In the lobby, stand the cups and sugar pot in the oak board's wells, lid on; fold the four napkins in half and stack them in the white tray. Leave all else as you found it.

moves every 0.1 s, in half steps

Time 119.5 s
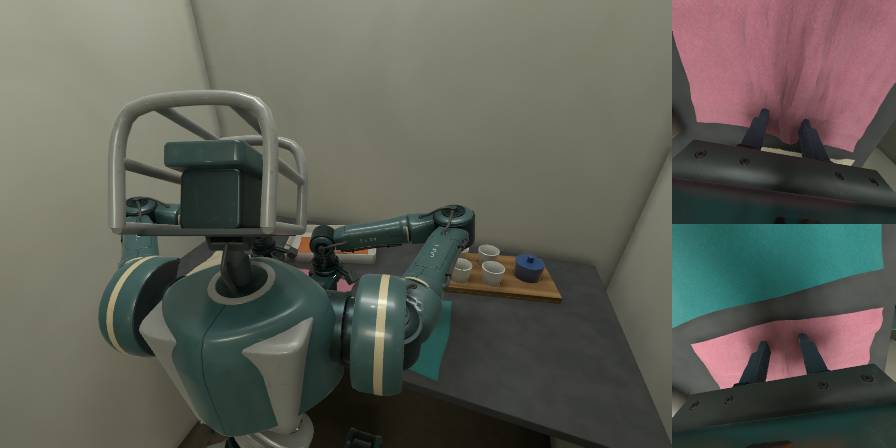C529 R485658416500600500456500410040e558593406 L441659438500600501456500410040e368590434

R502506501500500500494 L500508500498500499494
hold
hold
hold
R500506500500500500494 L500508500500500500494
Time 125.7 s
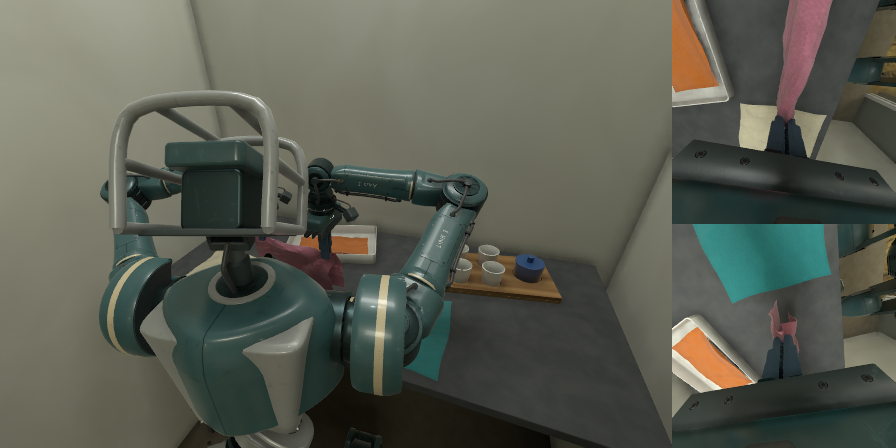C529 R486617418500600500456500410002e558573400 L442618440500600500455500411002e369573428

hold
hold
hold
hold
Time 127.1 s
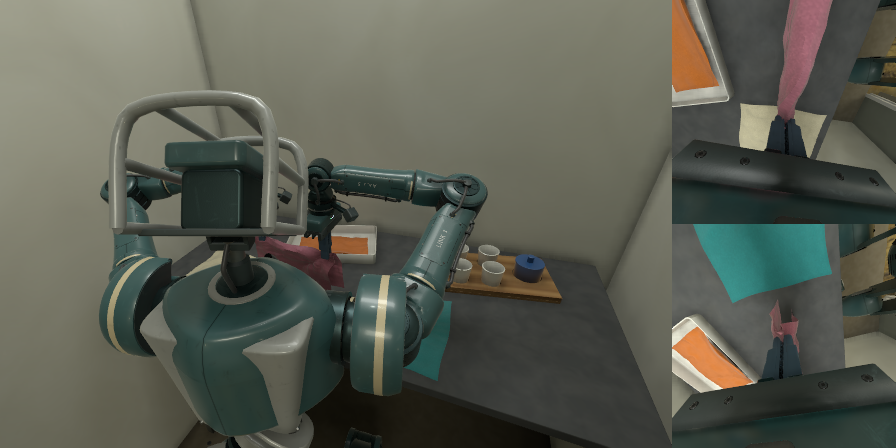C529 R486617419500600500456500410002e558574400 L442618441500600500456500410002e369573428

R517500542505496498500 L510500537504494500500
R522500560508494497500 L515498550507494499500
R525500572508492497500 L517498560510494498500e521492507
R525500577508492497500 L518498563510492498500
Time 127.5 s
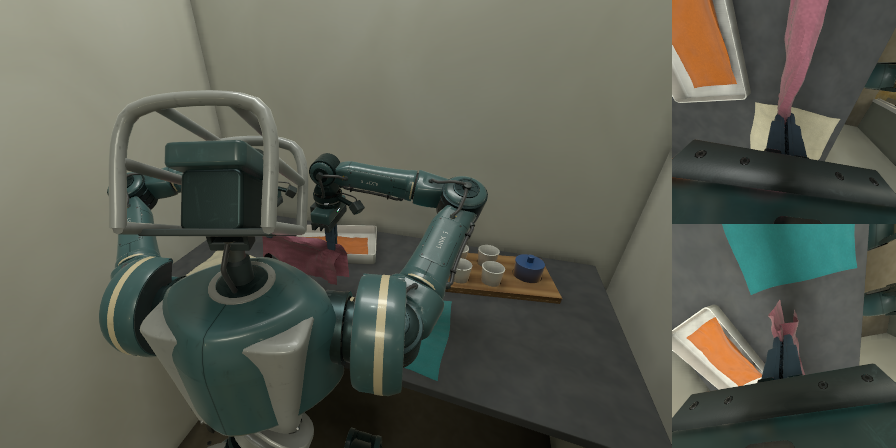C529 R490617431501600505460505408002e558576401 L445618451501600505460505409002e372572430

R525502577511492496500 L520496563510492498500
R525502577511492496500 L520498565511492496500
R525500578511492496500 L520498565511492496500
R525498578511492496500 L520498565510492498500
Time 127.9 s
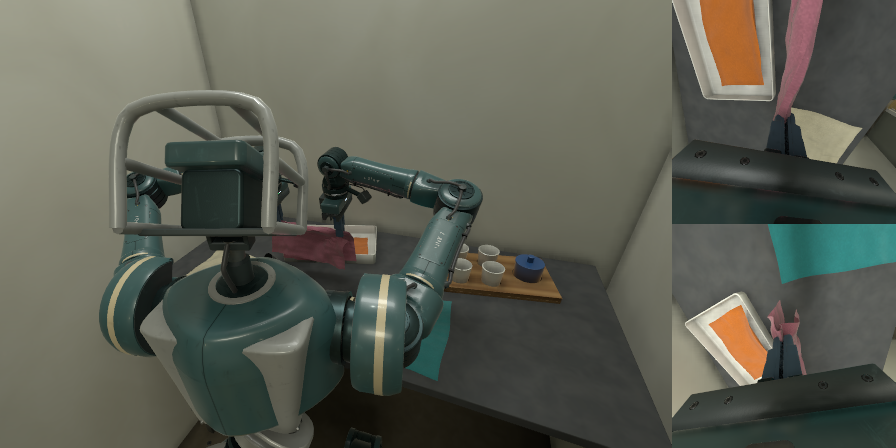C529 R496617447503599511465512407002e557578403 L449618464503599511466512407002e378573433

R527500579511490496500 L520498563510492498500
R527500579510490498500 L520498563510492498500e531498509
R525498578510492498500 L520498563510492498500e534496508
R525498578511492496500 L520498563510492498500e535500509
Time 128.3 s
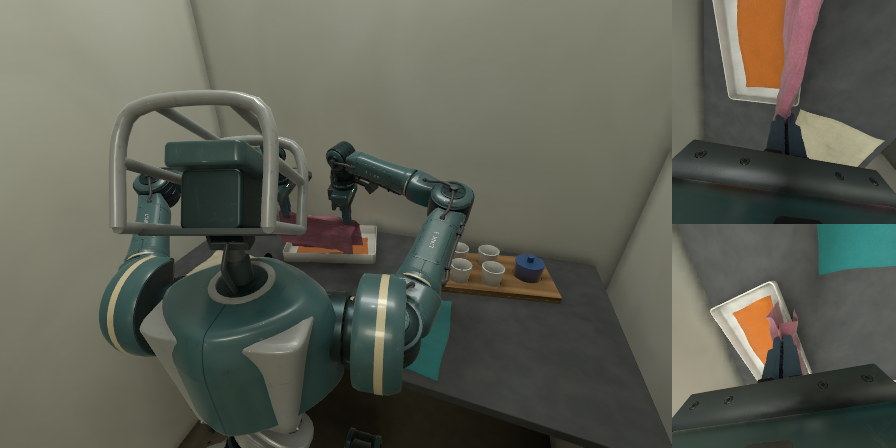C529 R501617463504598518472518406002e554579405 L453617478504598518471518406002e385573435

R524498580511492496500 L520498563511492496500e535506511
R522500579510492498500 L520498565511492496500e537504510
R525498578510492498500 L520498565511492496500
R525498578511492496500 L520500563512490499500
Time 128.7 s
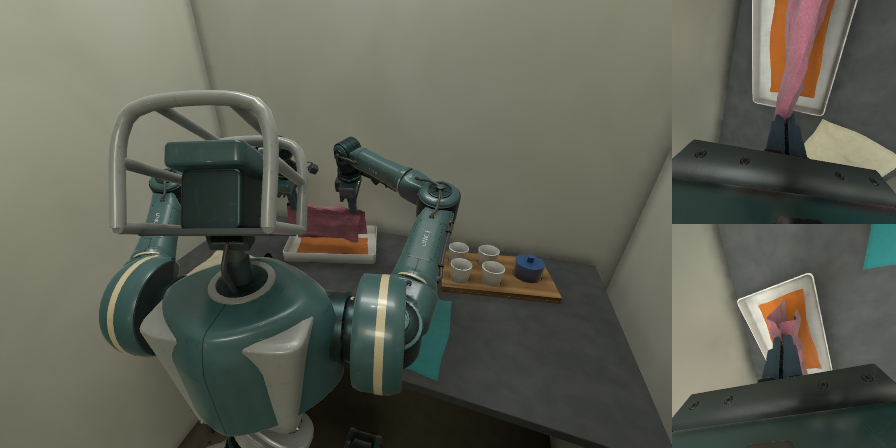C529 R506616480504597524478525406002e548580409 L458617491505597525478525406002e393574437

R522498579512492497500 L520500563512490499500
R523498578511492496500 L520498563510492498500
R522502571511492496500 L519502556510494498500
R517506562511492496500 L516506548511494496500
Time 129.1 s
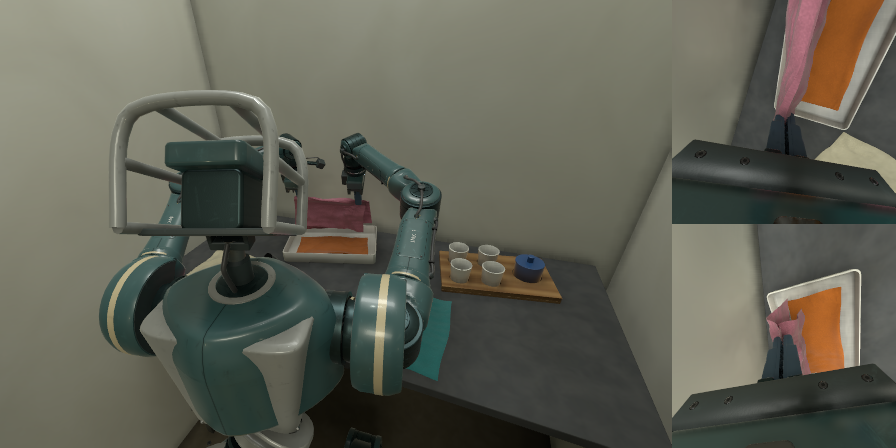C529 R511616496505595531484531406002e539582413 L462617504505595531484532407002e403576439

R509514543512494499500 L510514533512494497500
R503520528512496499500 L503522519512496499500
R502524516512498499500 L500524509509498500500e489500500
R499524508509498500500 L499524506507498499500e487500499
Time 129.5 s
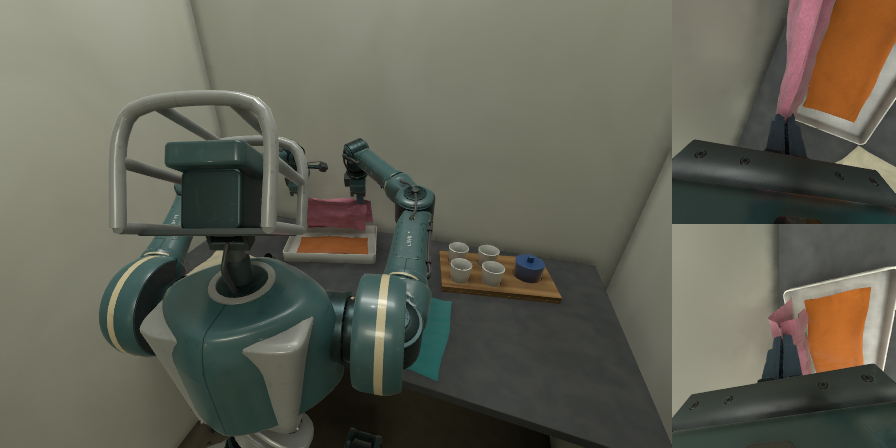C529 R513619502506592538487538408002e538585414 L463620509505592538487538409002e404578439

R498518504507498499500 L499518502507498499500e487504501
R499512502504498500500 L498514499
R497506501
R500502500
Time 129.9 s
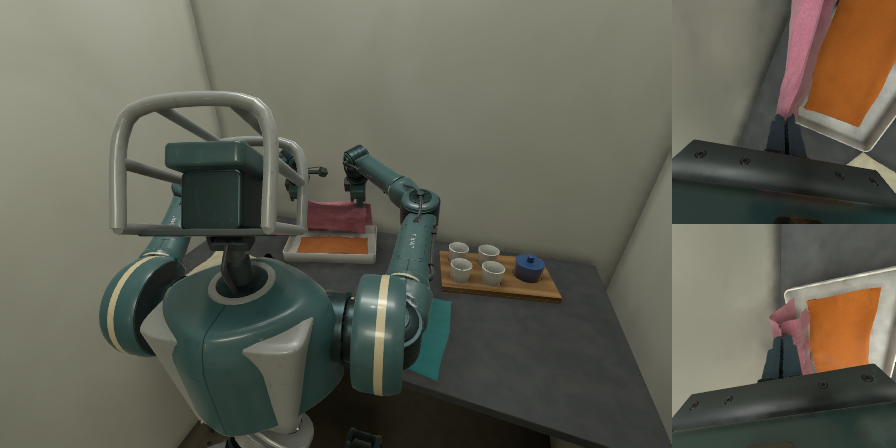C529 R513623503505591542488542410002e541586413 L463624510505591542488542410002e402579440

hold
hold
hold
hold
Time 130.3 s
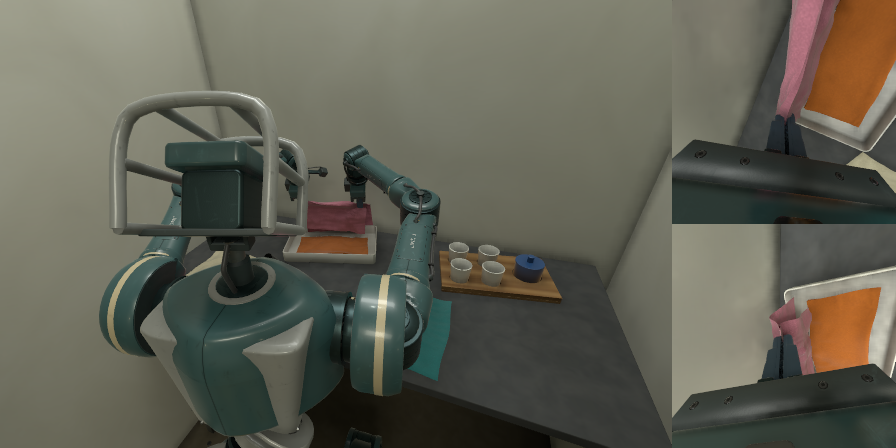C529 R513623503505591542488542410002e541586413 L463624510505591541488542410002e402579440

hold
hold
hold
hold
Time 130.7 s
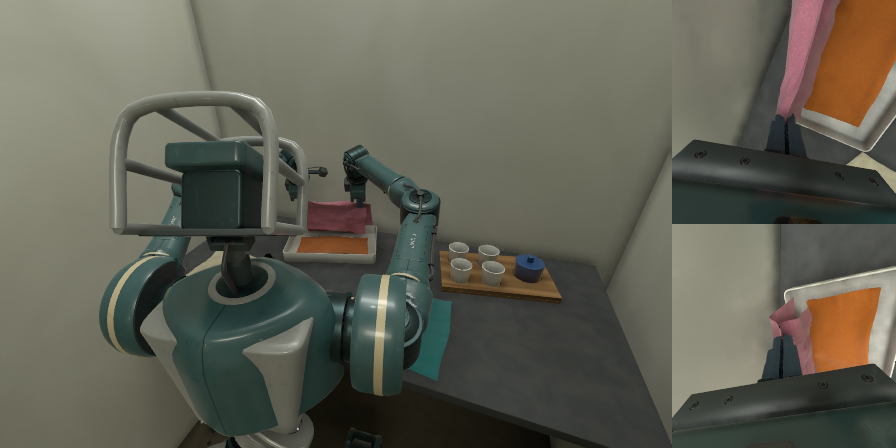C529 R513623503505591542488542410002e541586413 L463624510505591541488542410002e402579440

R500504500 L500504500
R499510497 L501510498
R500518496 L500518496
R500524491 L499524493
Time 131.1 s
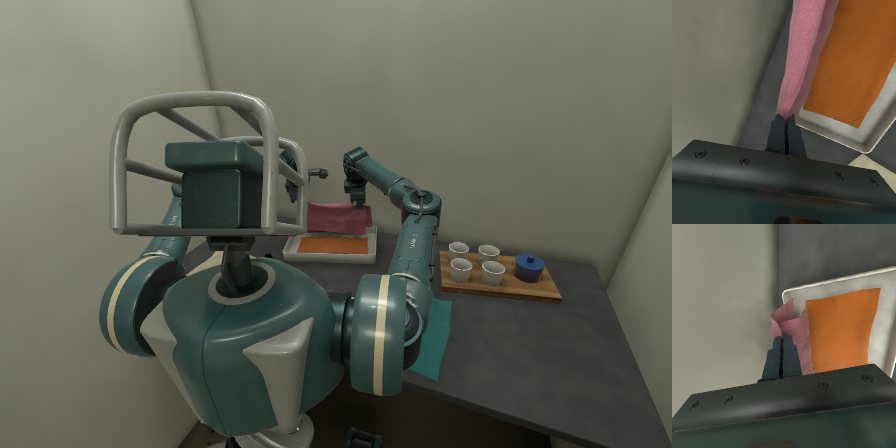C529 R512625503505591542488542410002e542587413 L463626509505591542488542410002e402580440

R497526486 L497528486
R498526480 L496526479
R498524475 L496522474
R496522474 L496522474
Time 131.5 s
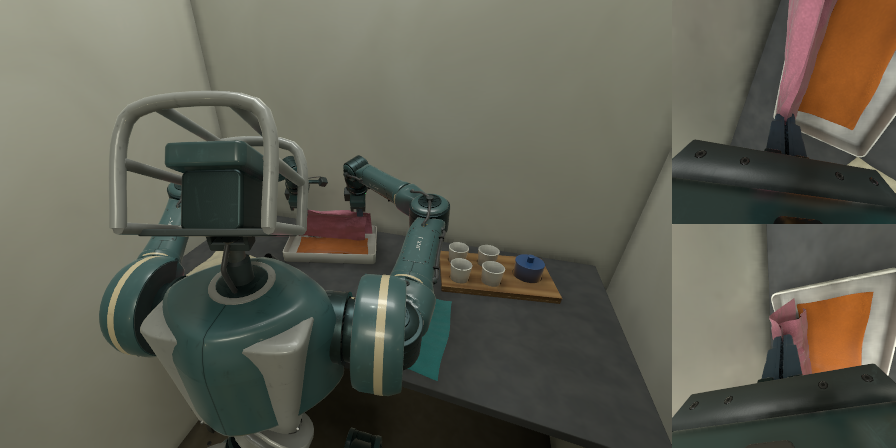C529 R512630499505591542488542410002e547589412 L463631505505591542488542410002e398581440

R496520474 L498522475
R498520475 L496522474
R498520475e523498488 L496522474e484496497
R496520474 L496522474
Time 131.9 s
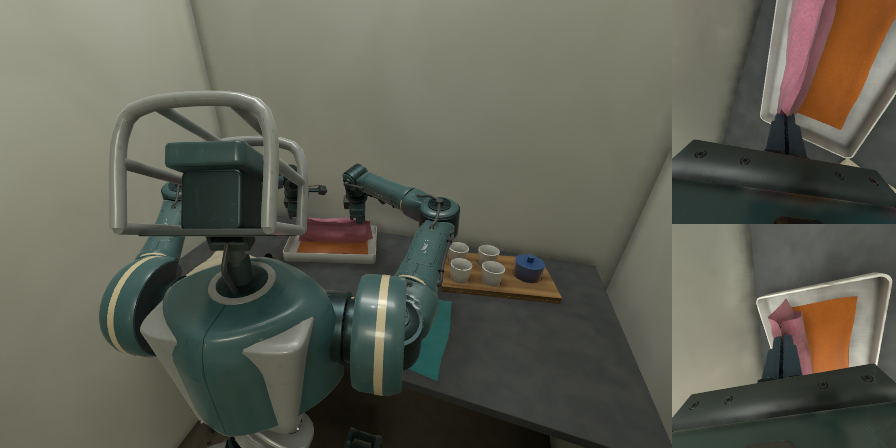C529 R511635493505591542488542410002e551590409 L462636500505591542488542410002e394581440

R496520474 L498520475
R498524475500500500500 L498524475
R497524477 L497524477
R497524477 L495524476
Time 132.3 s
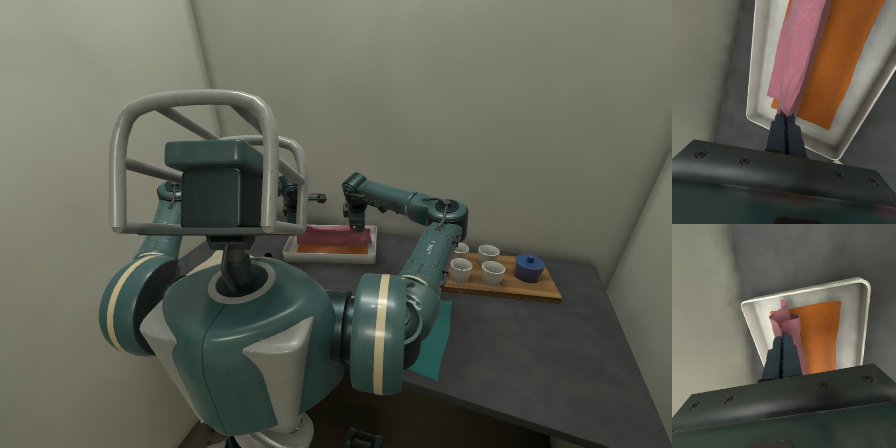C529 R511639489506591542488542410002e555591408 L461640495505591542488542410002e391582440

R497524477 L497524477
R497526477 L497526477
R498526480 L496526479
R498526480 L496526479
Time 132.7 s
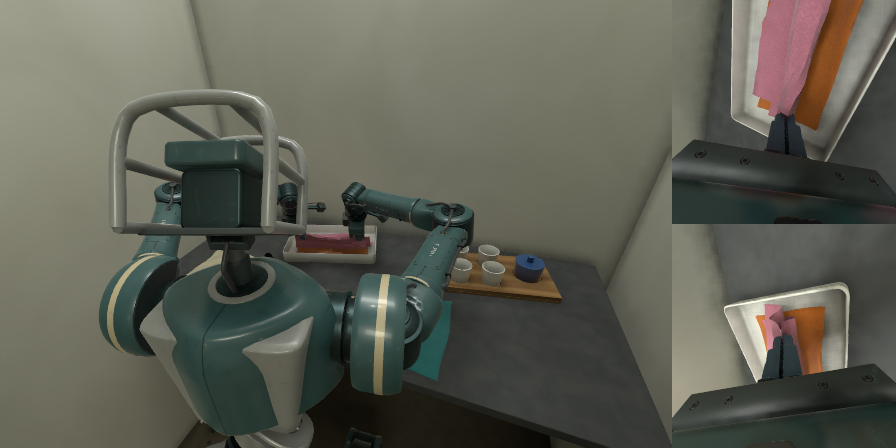C529 R510645483506591542488542410002e558593406 L461646490505591542488542410002e389584440

R498526480 L498526480
R497526477 L498526480
R498524480 L497524481
R496522483 L496524483
